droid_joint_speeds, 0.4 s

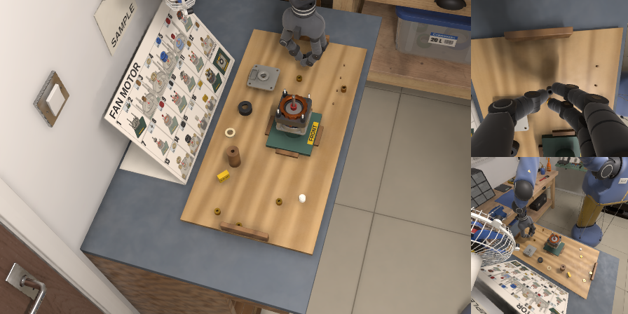R joints 4 125 -41 97 -50 30 -39, 421 -913 74, 0 0 -100, -68 74 0, 1, tips 0 -13 176, 15 13 178, -15 8 177. Torso joints 573. Base. Camera 862 11 1330, -11 -49 -87, -92 37 -10

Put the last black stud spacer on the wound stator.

[0.00, 0.24, 0.29, 0.29, -0.09, 0.10, 0.12, 1.00, 0.000, 0.000, 0.000, 0.000, 0.000, 0.000, 0.000, 0.000, 0.000, -0.002, 0.000, 0.000, 0.000]
